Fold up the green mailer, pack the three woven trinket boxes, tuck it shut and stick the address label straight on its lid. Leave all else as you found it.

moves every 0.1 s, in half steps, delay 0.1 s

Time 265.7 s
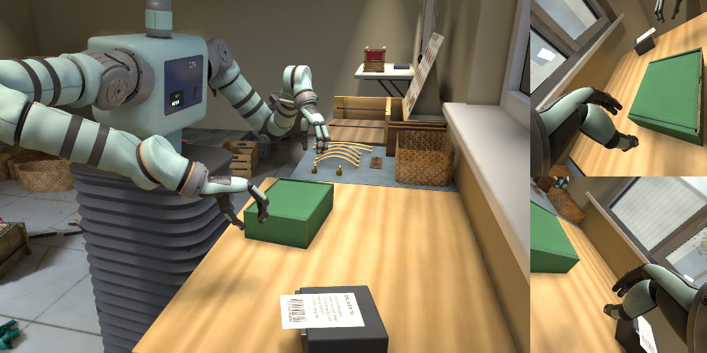C520 R491584422542591504590458510024t513521604i518558605m503557605e389520404 L529579518495599485449510586051t513493605i518429606m504430605e502586599

R489504405502506466500 L496486461i500504500
R492504408502506466500 L499494490t500495500i500504500m500502500
R493504412502506466500 L499496504498502501500t501485498i500511498m500505499
R496504413502506466500 Lt500498500i500502500m500501500
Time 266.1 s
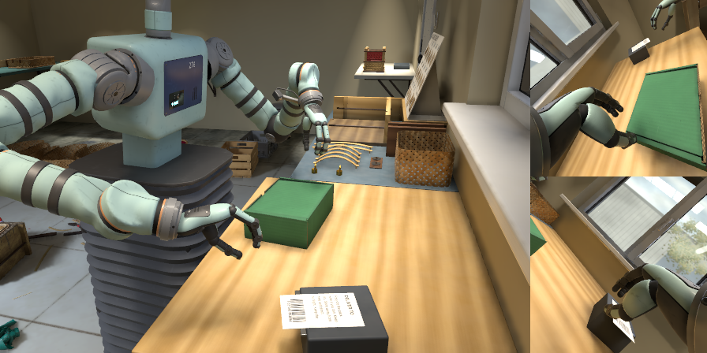C520 R490585400564577503577436506024t513521604i518558605m503557605e378539409 L528577511489598485454508588040t513487605i518435606m504434605e507584591

R500508414502506466500 Lt500503500i500497500m500499500
R506516420502504466500
R522536445502504468500
R537550471502504474500
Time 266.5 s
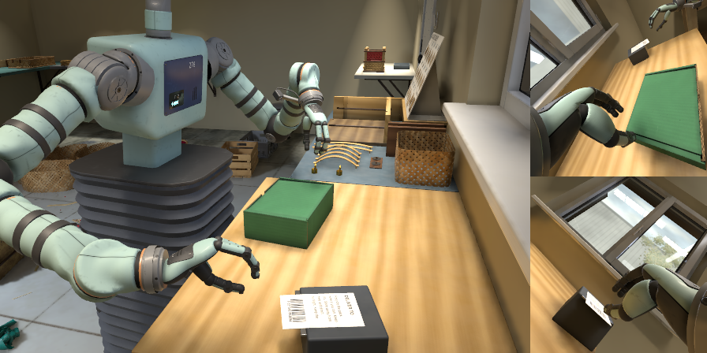C520 R491588381581558503558419502024t513521604i518558605m503557605e382557413 L528577511488598485455509589039t513486604i518435605m504435605e507584591

R529534493500502485500
hold
R499496503 L497496503
hold
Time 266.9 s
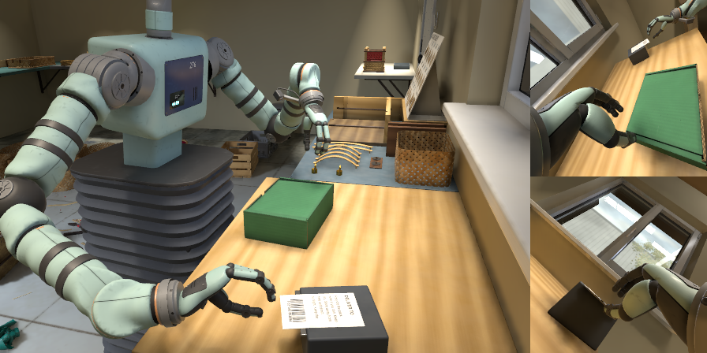C520 R497594379587550502550413501024t513521604i518558605m503557605e392569416 L529577511488598484455509589040t513487604i518434605m504434605e507584592

R501496502
R515504501
R528512504
R533512504
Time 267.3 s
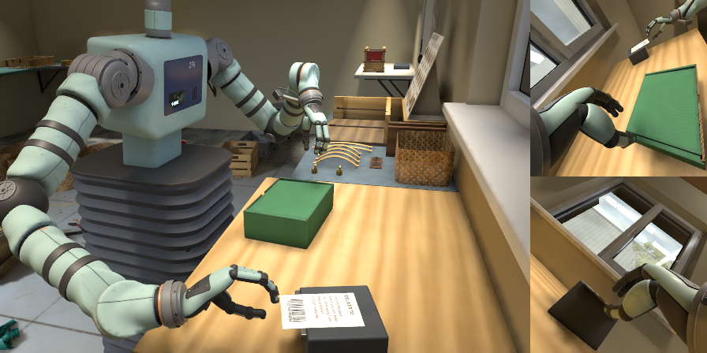C520 R499595379586550502550413501024t513521604i518558605m503557605e393569416 L528577511488598485455509589040t513487604i518434605m504434605e507584591

R530508503
R524504503
R520502504
R511500503
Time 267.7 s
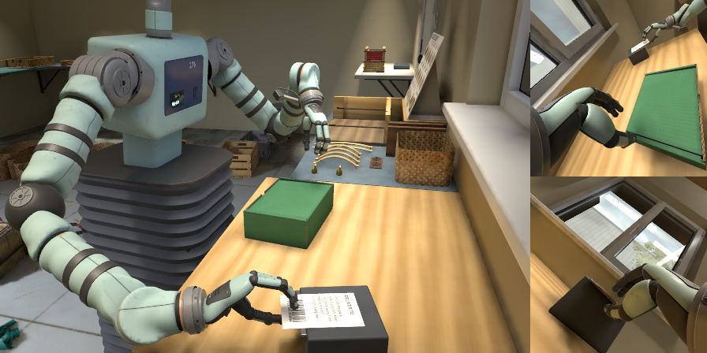C520 R505598379587550502550413501024t513521604i518558605m503557605e400572415 L528577511488598485455509589040t513487604i518434605m504434605e507584591

R503496503
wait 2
Rt500503500i500498500m500498500
Rt500505500i500495500m500496500
Rt500505500m500496500
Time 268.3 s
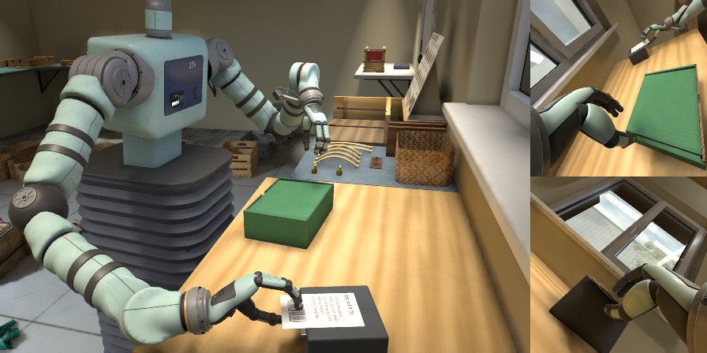C520 R506598379586550502550414501023t513521604i518557605m503557605e401572415 L528577511488598485455509589040t513487604i518434605m504434605e507584591

Rt500504500i500495500m500496500
Rt500504500i500495500m500496500
Rt500504500i500495500m500496500
Rt500504500i500495500m500495500
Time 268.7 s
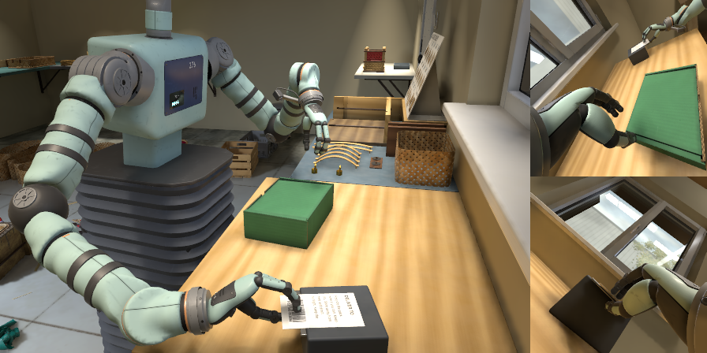C520 R506598379586550502550414501012t513527604i518551605m503552605e401572415 L528577511488598485455509589040t513487604i518434605m504434605e507584591

Rt500504500i500495500m500495500
Rt500504500m500495500
Rt500505500i500500499m501500500
Rt500505500m500501500
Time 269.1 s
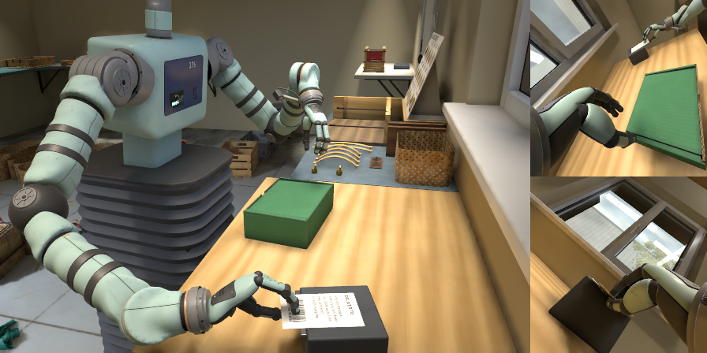C520 R506598379586550502550414501003t513531605i518547606m503547606e401572415 L528577511488598484455509589040t513487604i518434605m504434605e507584591

Rt500503499i500497499m500498499
Rt501507497i499491498m500494498
Rt501514494i499486496m500491497
R501496502t502518492i499484494m501491496
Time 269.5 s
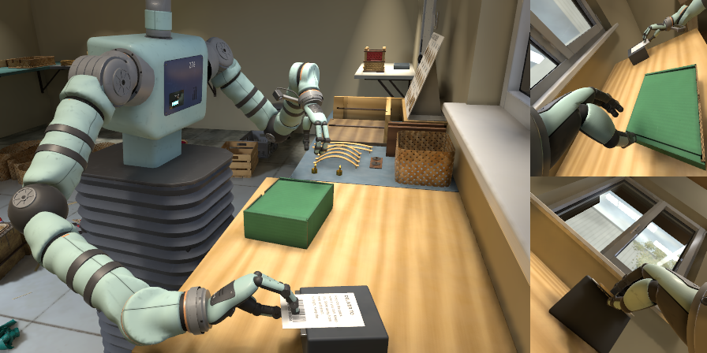C520 R506598379587550502550413501001t513534604i518547606m503548606e401572415 L528577511488598485455509589040t513487604i518434605m504434605e507584591

R496486501
R494474502
R490462503500500500500i495488494m500494497
R487450504
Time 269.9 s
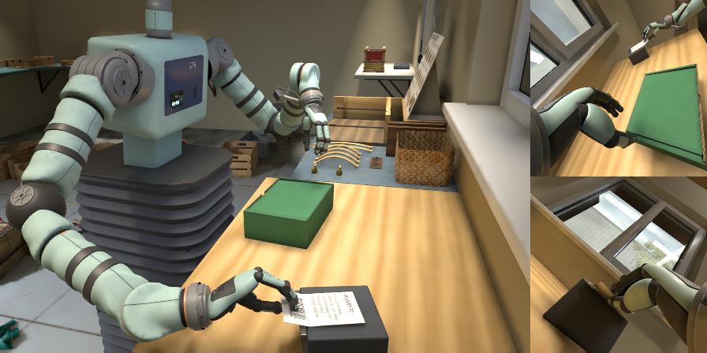C520 R506596379586550502550414501000t514535604i522542605m504545605e400571415 L529577511488598485454508589040t513487604i518434605m504434605e507584591

R484442503499500498500i496490495
R482436502
R480432502501500496500
R480434502500500494500
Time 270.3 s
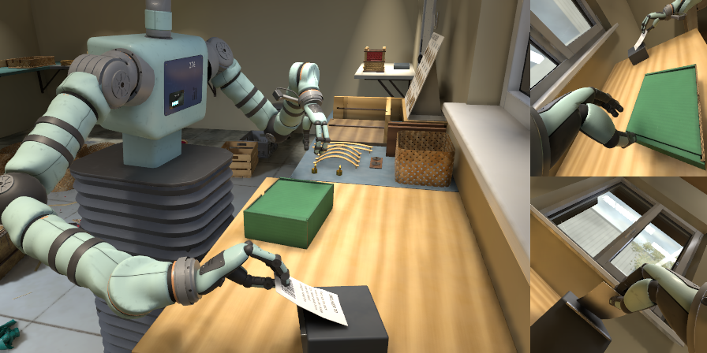C520 R503584379587550501550413501000t511536603i517543605m504545605e394565413 L528577511488598484455509589040t513487604i518434605m504434605e507584591

R486458502
hold
R499496503499498498500
Rt505515493
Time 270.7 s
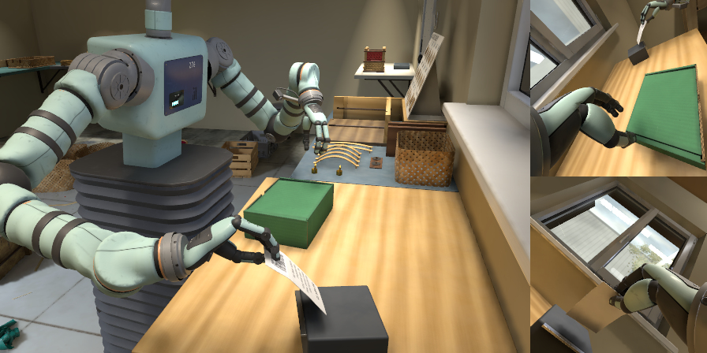C520 R500575379588548501548412501000t511536603i517543605m504545605e389561412 L528577511488598484455509589040t513487604i518434605m504434605e507584591

hold
B499500500
B491498498
B477494495
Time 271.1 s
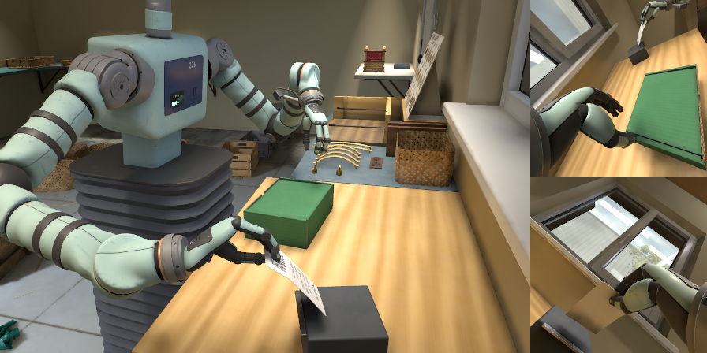C520 R500575379588547502547412501000t512536603i517543605m504545605e390562412 L528577511488598485455509589040t513487604i518434605m504434605e507584591

B464489493
B455487492
B452487491
B456488491
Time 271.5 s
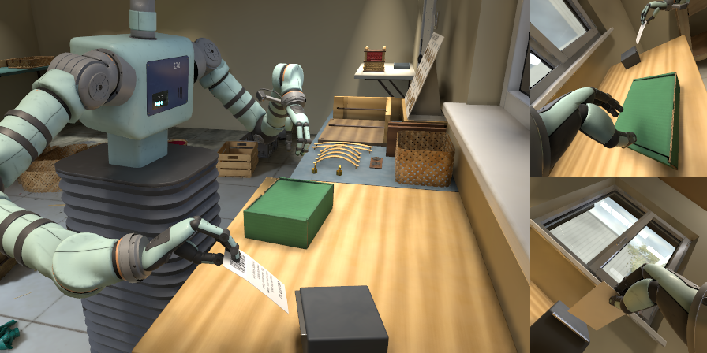C520 R482575379588547500547412501000t512536603i517543605m504545605e371561414 L513577510488598485456509590040t513487604i518434605m504434605e493584591

B467491493
B483495497
hold
hold
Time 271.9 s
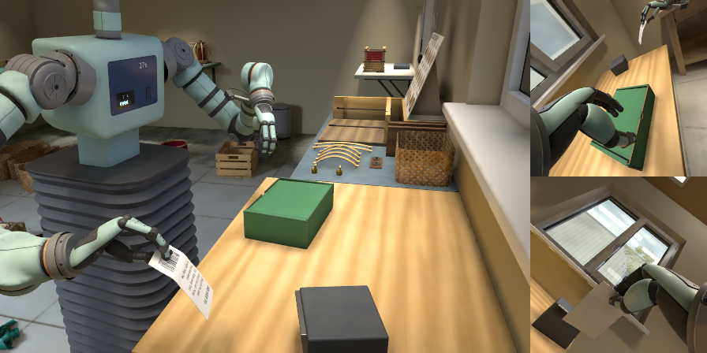C520 R462574380589546499546411500000t512536603i517543605m504545605e355562416 L495576510489598485458509590040t513487604i518434605m504434605e479584591

hold
hold
hold
hold
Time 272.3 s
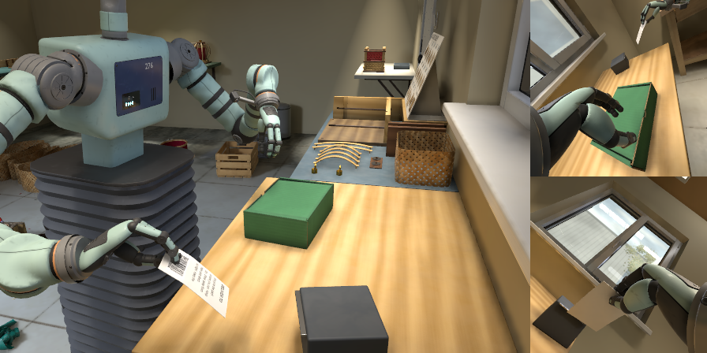C520 R465576379588547499547412500000t512536603i517543605m504545605e355562416 L498577510487598485458508590040t513487604i518434605m504434605e480584591

hold
hold
hold
Re499478490
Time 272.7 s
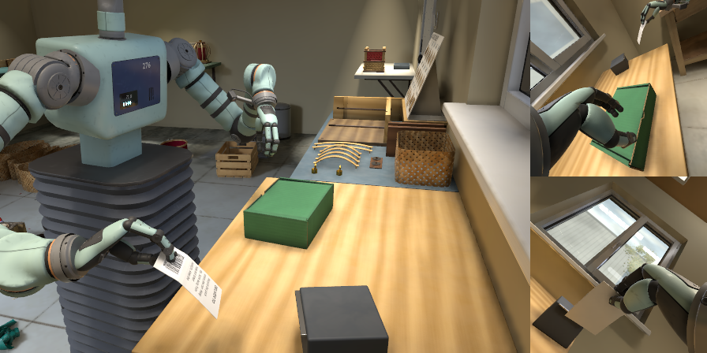C520 R464575379588547499547412500000t512536603i517543605m504545605e355562416 L498577510488598485458509590040t513487604i518434605m504434605e479584591

Re500458479
Re503452476
Re505452477
Re510450478
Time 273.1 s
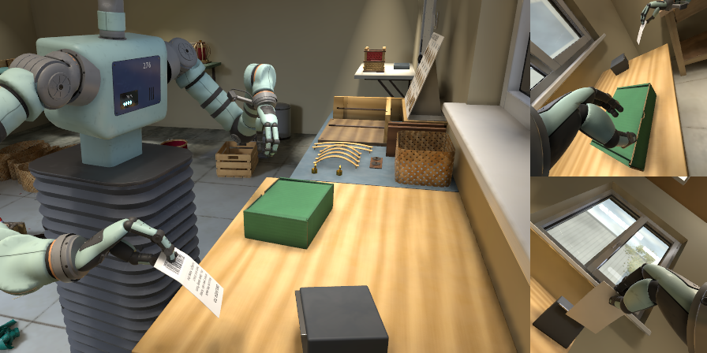C520 R464575379588547499547412500000t512536603i517543605m504545605e355554413 L497577510488598485458509590040t513487604i518434605m504434605e479584591

Re512448479
Re517450480
Re521448481
Re526450481
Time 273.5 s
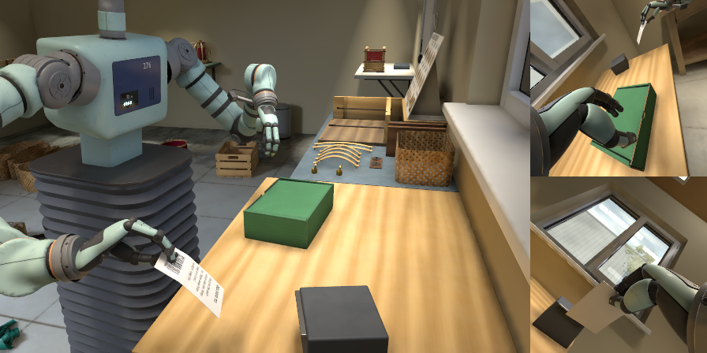C520 R464575379588547499547412500000t512536603i517543605m504545605e358543408 L498577510488598485458509590040t513487604i518434605m504434605e479584591

Re525454486
R504494520500502500500t505515494i500488494m500493496e520462490 L508498504
R515494562500506500500e501480497 L531496505
R526494597500510500500e489506504 L548498506500498500500
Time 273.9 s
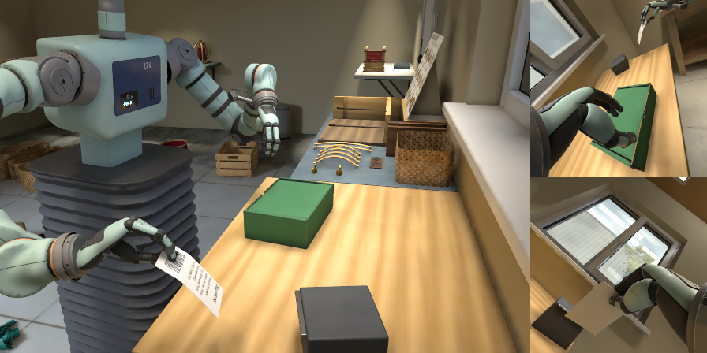C520 R465575381588547498547412499000t512536603i518543605m504545605e362533405 L498577510488598485458509590040t513487604i518434605m504434605e480584591

R530492608499512498500i496491495e487524506 L554498506
R530492608499512498500e494544508 L556498505499498498500
R531494605499510498500e501554508 L556498503499496498500
R529494606499510498500 L556498503
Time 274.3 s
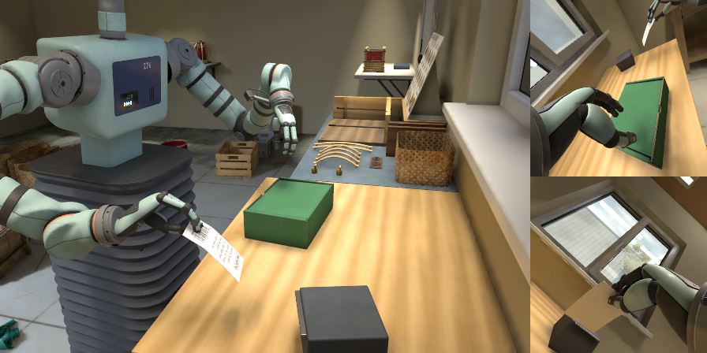C520 R471575402588546490546411495000t513536603i520543605m504545604e360537406 L510577511488598485457509590040t513487604i518434605m504434605e482581590

R529492606499512498500i498488495 L556496505
R531494605497512499500 L554498506500498500500
R531494605497510499500 L554498506
R529494606499510498500 L545496504499496498500
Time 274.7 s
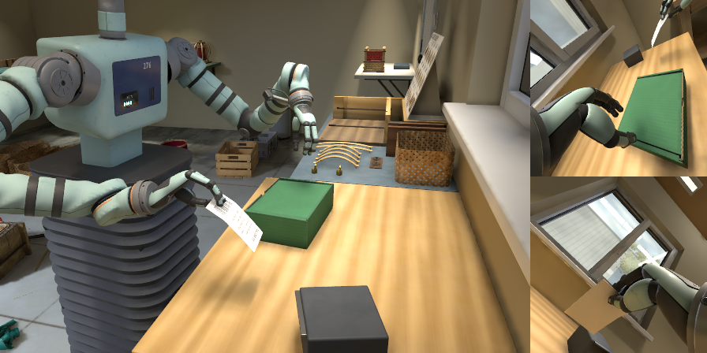C520 R478574425587545482544411491000t514536604i521543605m504545604e363554410 L523577511488598485456508589040t513487604i518434605m504434605e486578588

R529494606499512498500 L524496503
R531494605497512499500 L505496503
R531494605497510499500
R531498605497508499500
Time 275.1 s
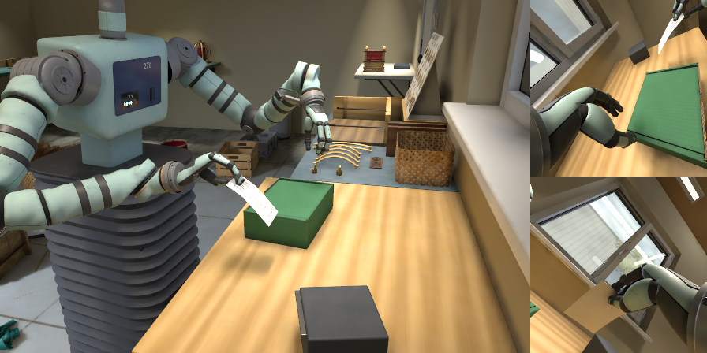C520 R485573448586544473542410487000t514536604i522543605m504545604e376576421 L529577511488598485454508588040t513487604i518434605m504434605e488576587

R531500604499508498500
R533502603499508498500
R534506602
R534510602500502500500
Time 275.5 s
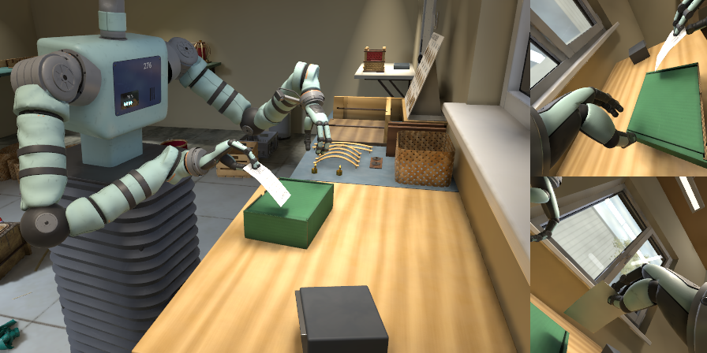C520 R493574471584542467540409485000t514536604i522543605m504545604e390593442 L529577511489598484454509588040t513487604i518434605m504434605e488576587

R534512602500504500500t504515493i495488494e557520587
R527508586e550508566
R512502544
R501498510
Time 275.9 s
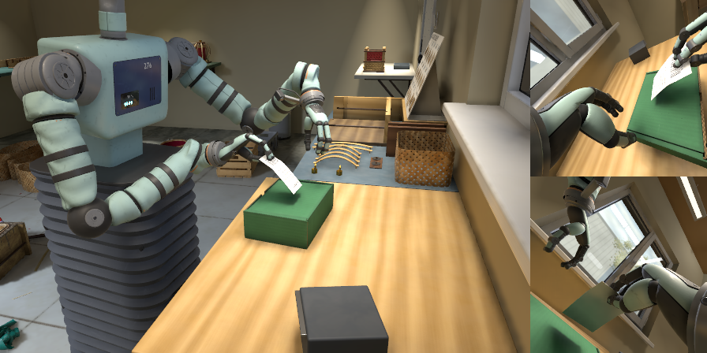C520 R500577492583542464539409484000t515535604i523542604m504545604e402598461 L529577512489598484454509588040t513487604i518434605m504434605e488576587

hold
hold
Rt503516493i493488494
hold
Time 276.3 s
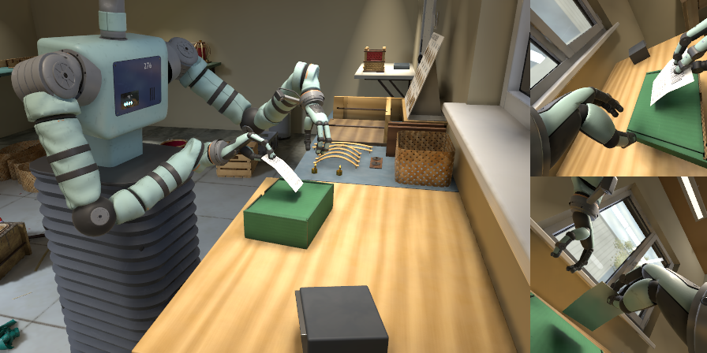C520 R501577494583542465539409484000t515535604i523542604m504545604e403598462 L529577512489598484454509588040t513487604i518434605m504434605e488576588

R497498497
R496498495
R497498497i493487493
hold
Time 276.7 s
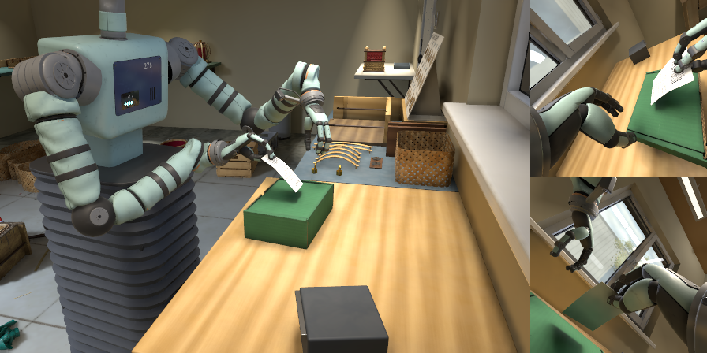C520 R501577493583542465539409484000t515535604i523542604m504545604e403598462 L529577512489598484454509588040t513487604i518434605m504434605e488576588

hold
R507514496500508500500 L485504465505514494500e500500468
R517532493500514500500i497487493 L472510431509526489500e500494441
R517538493503512503500 L468512418511528488500
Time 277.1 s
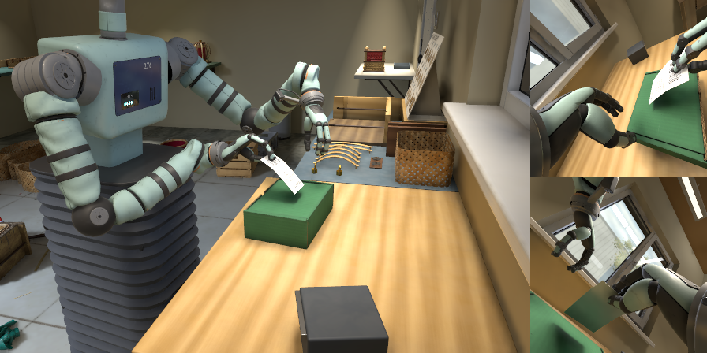C520 R501578493582542462539409483000t514535604i520542605m504544604e403598463 L528578509490598486458508590040t513487604i518434605m504434605e488576585

R508540493504506505500t505516493i498488494 L465512417508528487500
R503538497505502509500i502489495m500496498 L464514419508528487500
R500534500506502511500 L468510426508526487500
R498530501506500511500t502516492m500498499 L480504456506516492500
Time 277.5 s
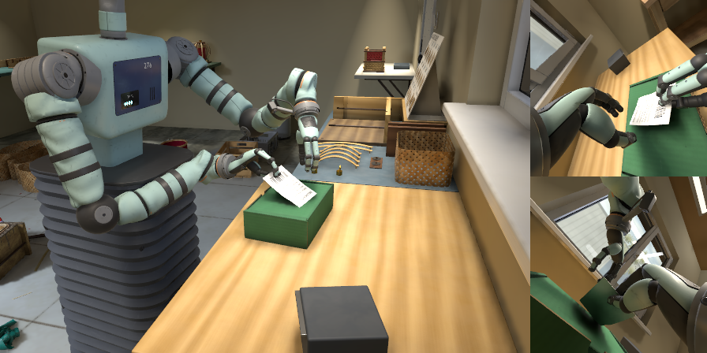C520 R504588492578546459541411479000t515535604i516543605m504542603e404598466 L522582491497600496479504598040t513487604i518434605m504434605e488573571

R498526501505500509500t500516493i497487493 L491498486501506497500
R498514501504500505500
hold
hold
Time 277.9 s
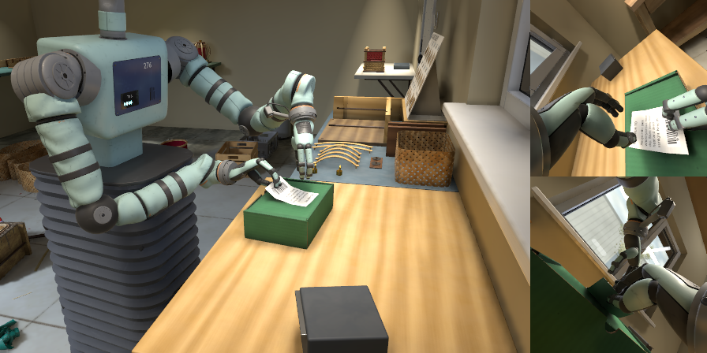C520 R504594491575553460547415475000t516535604i518543605m503543604e403599467 L519582485500600498487502599040t513487604i518434605m504434605e488571566

Rt501516493i500488494 L498498501
R498492501
R497474499496498493500
R497452499491494486500t498516492i494487493
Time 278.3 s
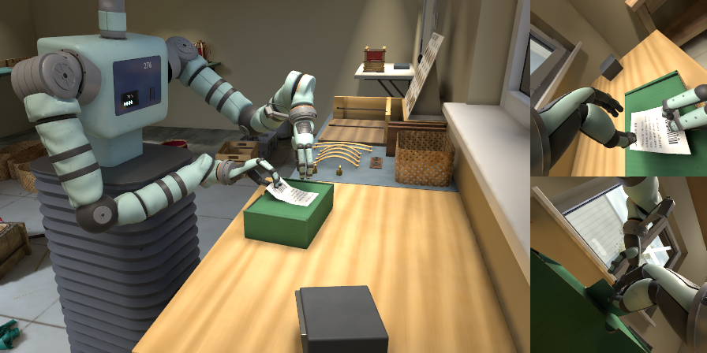C520 R504593491575553461547415475000t517535604i522543604m503543604e403599467 L519583485500600498487502599040t513487604i518434605m504434605e488571567

R494444495493484485500e508490451
R491450492496478489500
R494484494499484496500
R497520497501494502500
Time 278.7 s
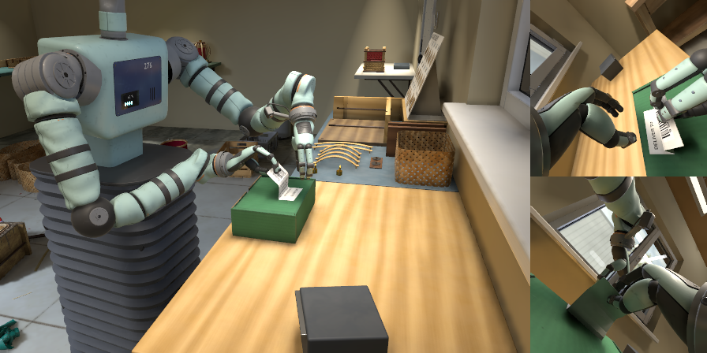C520 R504583491583544467541410484000t515536603i520543604m503544604e403597458 L520583485500600498487502599040t513487604i518434605m504434605e488571567

R500534500502500508500t500515494i496487494m501494498
R500534500504500511500
R500532500504500511500
R500528500504500511500
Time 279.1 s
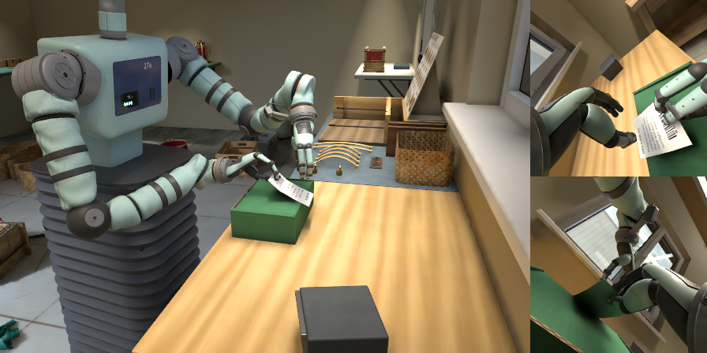C520 R504590490582548470545413483000t515535603i521542604m504544605e402597457 L519583485500600498487502599040t513487604i518434605m504434605e488571567

R498514501t499517493m500495497
hold
hold
hold
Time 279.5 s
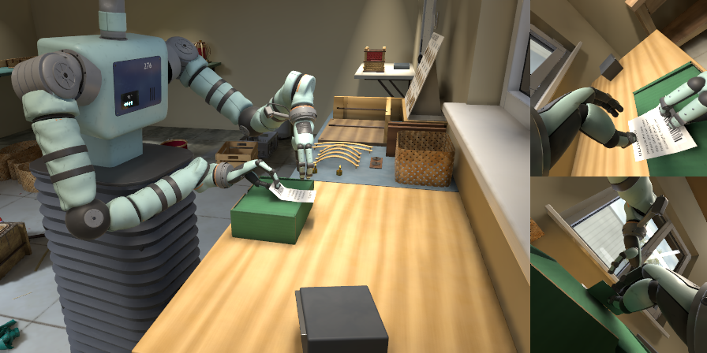C520 R504594490580553471550415482000t515534604i521541604m504544605e402597457 L519583485500600498487502599040t513487604i518434605m504434605e488571567

hold
L487496533502488499500
L477496568503474501500e485534551
L473496580503470501500
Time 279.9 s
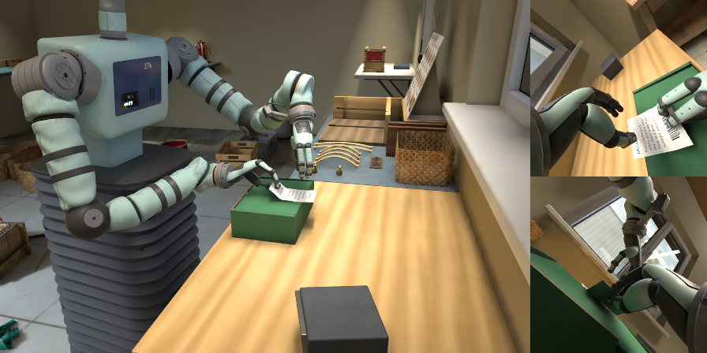C520 R504594490579553471550415482000t515535604i521541604m504544605e402597457 L519582488500600499483501599040t513487604i518434605m504434605e488573569

L473496580503470501500
Ri495487493 L475498579504470501500
L475504575504472501500
L481526552503480501500
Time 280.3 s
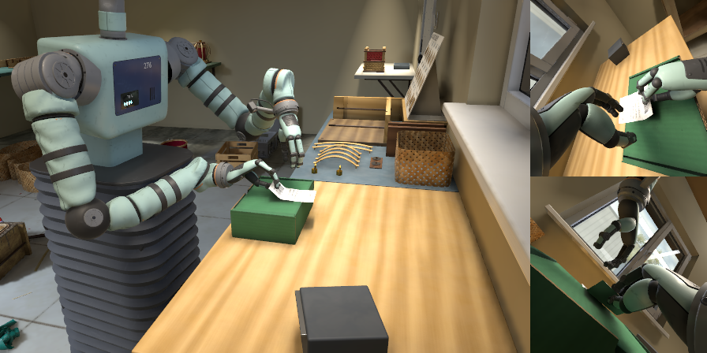C520 R504594490580553471550415482000t515535604i520541604m504544605e402597457 L513582505500600500461500592040t513487604i518434605m504434605e484580583

Ri497488494 L489546531503488501500e464532526
L496552514e464530513
L499548503
Rt500517492i495488493 L497538499
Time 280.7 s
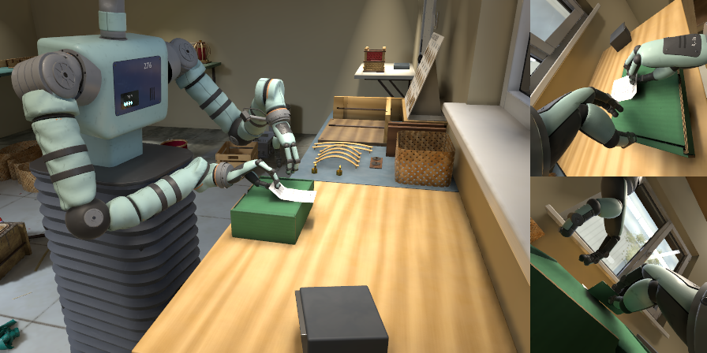C520 R504594490579553471550415482000t514535604i521541604m504544605e402597457 L510591513499600501452498588040t513487604i518434605m504434605e477586590

R500496500 L496528501
R508488498499500498500 L498514501
R515478495498500494500t501518492i497489494m500494496 L498510501
R519474494498500494500
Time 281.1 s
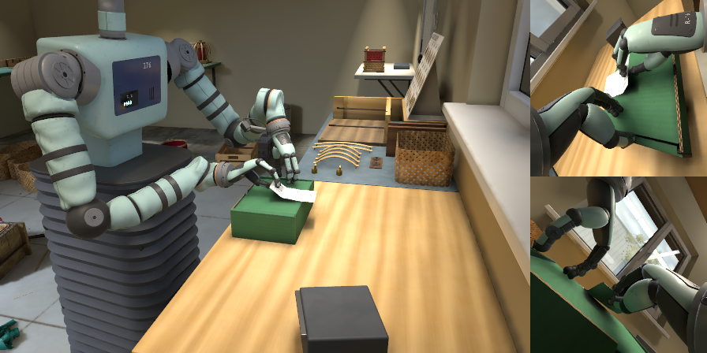C520 R504593490580552471549415482000t514535604i519541604m504545605e403597457 L510597513499600502452498588040t512487604i518434605m504434605e475588591

R521472493498500494500i499490495m500494497
R522472495498500494500t503517493i502492497m500495498
R520470496498500494500
R517466495498500494500i498488494
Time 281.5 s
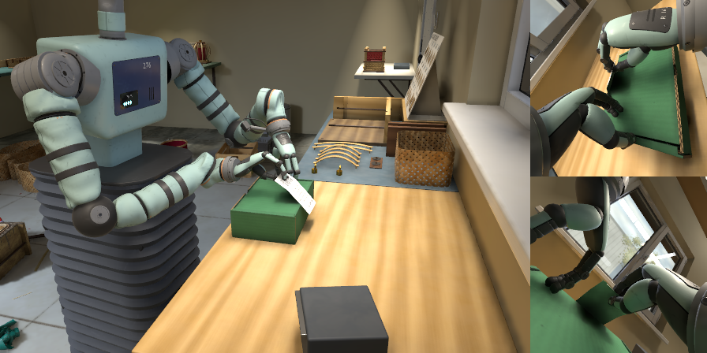C520 R509587489582548470545413483000t513535604i519543604m503544604e407595456 L510597513499600503452497588041t512487604i518434605m504434605e475587591

R517462495498500494500 Lt502500501
R514456498498500492500i500488495
R510452499498500492500i502490496
R504468499
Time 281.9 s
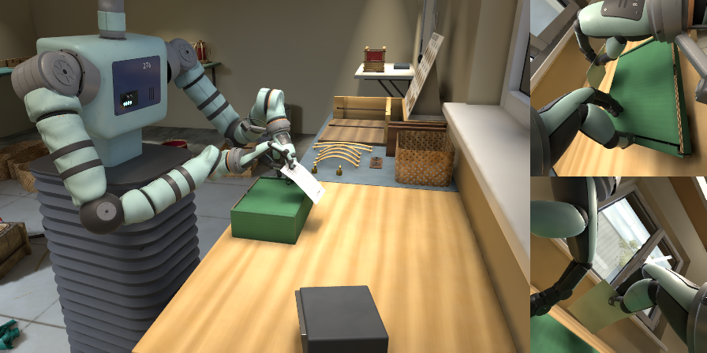C520 R513579487584544469541410484000t512536604i515543605m503543604e411594456 L510597513499600503452497588041t512487604i518434605m504434605e475587591

R500488500i500488494 Lt502500501
hold
R500498500
Rt500517492i496487493 L499510503
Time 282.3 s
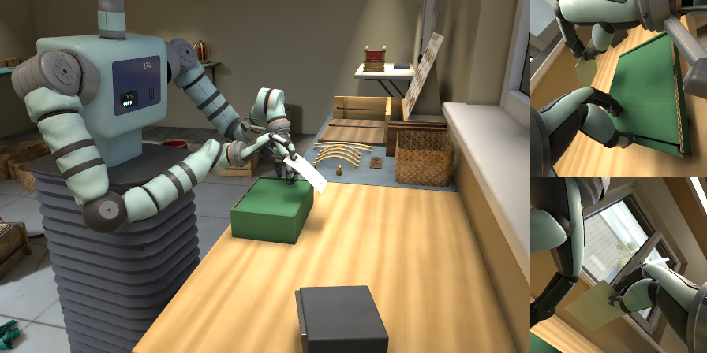C520 R514575487585542469540409485000t514535604i520542604m503544605e412593456 L510597513499600503452497588040t512487605i518434605m504434605e475587591

hold
hold
R501498502t502517492i499489495m501494496
Ri500490495 Lt502500500
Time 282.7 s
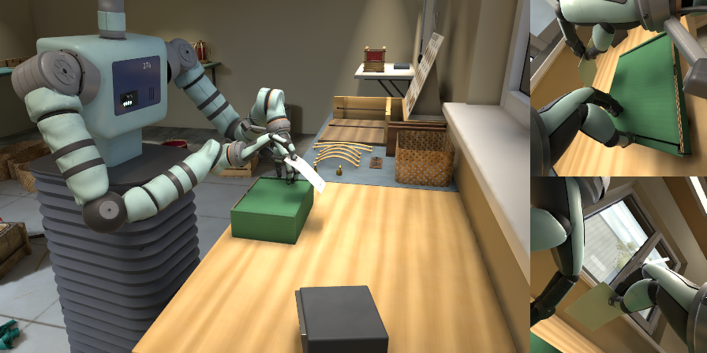C520 R514575487585542469540409485000t512535604i517542604m503544605e412593456 L510597513499600503452497588040t513487605i518434605m504434605e475587591

R500498500
Ri496488493m500494497
hold
R494498502 L504510499
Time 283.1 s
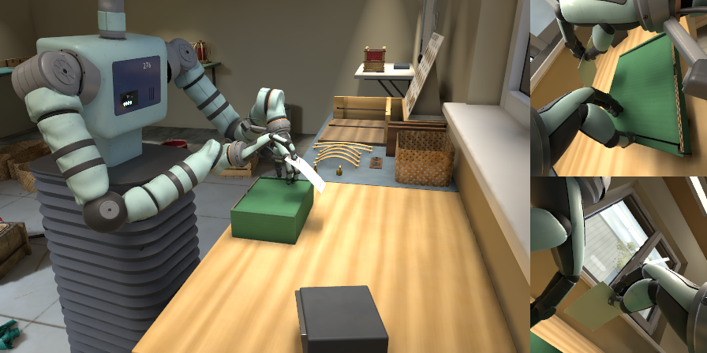C520 R514575487585542469540409485000t513535604i519542604m504544604e412593456 L510597513499600503452497588040t513487604i518434605m504434605e475587591

R485500507i498489495 L516510497497502499500
R480500510 L523508495497504499500
R479500513t503517493i500490496e490504501 L527508493497504499500t497496500
R481502512i502491497 L529508493497504499500t496493500i500502500m500501500
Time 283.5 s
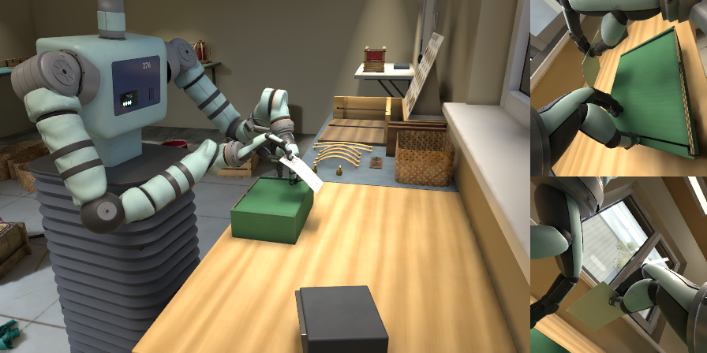C520 R511576489585542469540409485000t512536603i515543604m504544604e411594457 L513597512498600502453497588045t518493605i518435605m504435605e477586590

R480502510 L529508493497504499500t496485498i500506499m500503500
R478502511i499488494 L529508493499504498500t497477496i499510498m500505499
R478500511 L529508493499504498500t498476496i499509498
R480500510 L529508491499504496500t497480497i500504500m500501500
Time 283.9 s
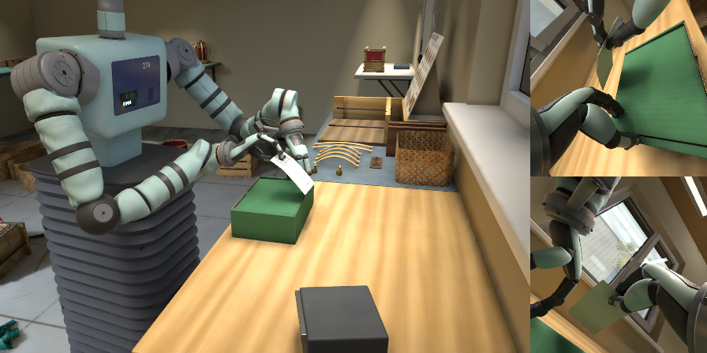C520 R506576492585542469540409485000t512536604i516544605m504544604e408595457 L519597511498600502456497590038t517490604i518441604m504439604e479584588

R480500510i503490496m500495498 L525506492499504496500t497511502i500489502m500494501
R482500508 L517504495499504498500t497517503m499493502
L510506497t496520503i500489501m499493502
R498498501i499487494 Lt499508501i500489501m499493502
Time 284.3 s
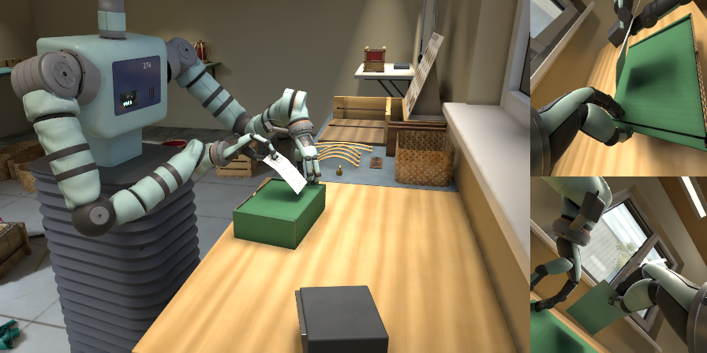C520 R502577494585542469540409485000t513536604i517544605m504544605e404597459 L524597509499600502459498591029t513482604i517442604m504438604e482582586

L502506499500500500500t500500501i500489501
L500506500t501497499i500489501m500493502
R504500499 L504506499t501497499i500489501m500492502 B499500500
R507500496 L507506496 B496500500
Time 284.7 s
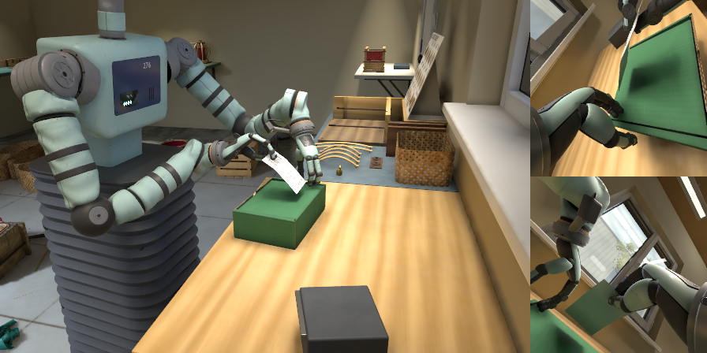C520 R502577494585542469540409485000t513536604i517544605m503544605e404597459 L525597509500600501459499591040t512489605i518437604m503436604e482582587

R510498493 L513508494t500499500m500495502 B493500500
R515496493 L515508493i501493501 B490500500
R518496492 L518508490i501494501 B488500500
R520498490 L520508490m500497502 B488500500
